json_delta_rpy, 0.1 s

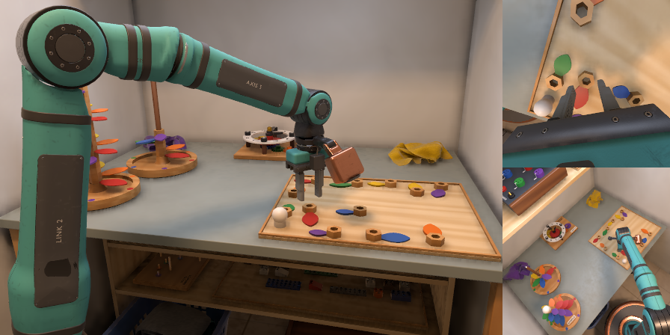R 526 -434 58, 1 0 -100, 60 -80 1, 42. Base. Camera -456 -512 456, 93 22 -31, 21 -98 -4

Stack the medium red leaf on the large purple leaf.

{"arm": {"position": {"x": 0.1, "y": 0.4, "z": -7.9}, "rotation": {"roll": -0.1, "pitch": 0.3, "yaw": 0.0}}}
